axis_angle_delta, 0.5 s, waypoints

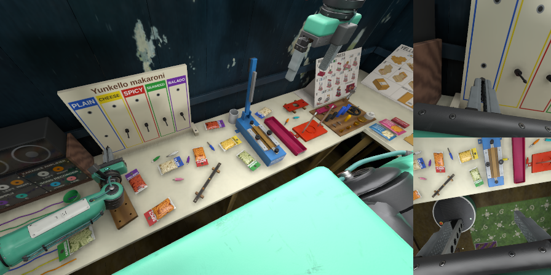R 395 -443 519, 0 0 -100, 1 -100 0, 110. L 667 171 159, 100 0 -6, 0 -100 0, 5. Base. Camera 135 -22 747, 57 -28 -78, -43 -90 1

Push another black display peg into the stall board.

right position: 0.0 0.0 0.0; rotation: -0.01 0.88 0.47 0.1
left position: 2.7 -0.3 0.4; rotation: 0.04 -1.00 0.00 3.3; gripper: 0.0
base: 0.0 0.0 0.0
